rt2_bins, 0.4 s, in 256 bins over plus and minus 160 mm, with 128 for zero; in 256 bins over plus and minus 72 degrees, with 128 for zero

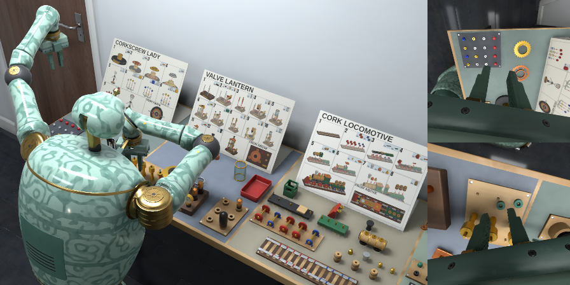R 382 68 76, -1 -1 -100, -43 90 -1, 28. L 516 579 284, -1 0 -100, 97 -26 -1, 28. Base. Camera -683 -953 1299, 67 43 -60, 55 -84 2

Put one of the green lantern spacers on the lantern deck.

0 128 130 105 128 128 126 189 128 128 128 128 128 128 191 128 128 128
